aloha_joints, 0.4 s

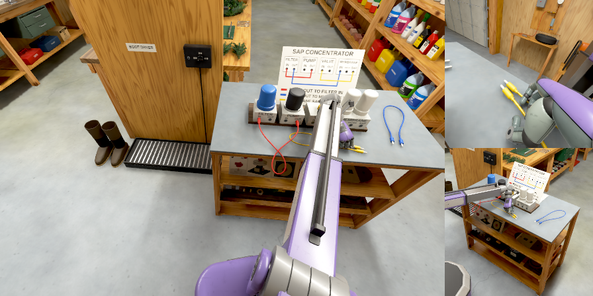R joints 35 85 287 -39 -105 151, 567 -530 864, 0 -41 -91, -100 1 0, 10, tips 18 27 104, 18 69 105, 6 36 86, -9 32 79, -18 32 70. Torso joints 607. Base. Camera 33 157 1583, 64 -11 -76, -16 -99 0
[0.605, 1.486, 0.287, -0.678, -1.825, 2.627, 0.11, 0.018, 0.027, 0.104, 0.018, 0.069, 0.105, 0.006, 0.036, 0.086, -0.009, 0.032, 0.079, -0.018, 0.032, 0.070, 0.607, 0.000, 0.000, 0.000]

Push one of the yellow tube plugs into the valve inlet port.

[0.606, 1.477, 0.287, -0.678, -1.811, 2.630, 0.11, 0.017, 0.026, 0.104, 0.018, 0.068, 0.105, 0.006, 0.036, 0.086, -0.009, 0.031, 0.078, -0.018, 0.033, 0.071, 0.607, 0.000, 0.000, 0.000]
